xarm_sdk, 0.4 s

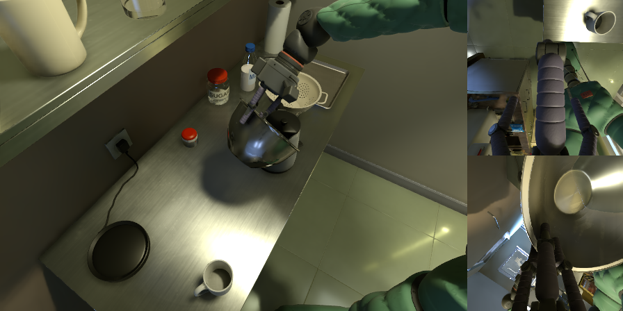R 453 -505 366, 53 43 -73, -58 -44 -69, 22. L 568 35 394, 0 0 -100, 0 -100 0, 102. Camera 476 -74 822, 2 -58 -82, -100 -4 1
right.set_servo_cartesian([453.0, -505.2, 366.4, -136.6, 0.9, -51.8])
right.set_gripper_position(186)
left.set_servo_cartesian([568.2, 35.3, 394.5, -179.9, 0.1, 0.0])
left.set_gripper_position(850)

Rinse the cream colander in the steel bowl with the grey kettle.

right.set_servo_cartesian([452.6, -505.2, 367.7, -137.0, 0.9, -51.8])
right.set_gripper_position(3)
left.set_servo_cartesian([568.0, 35.7, 394.6, -179.9, 0.1, 0.0])
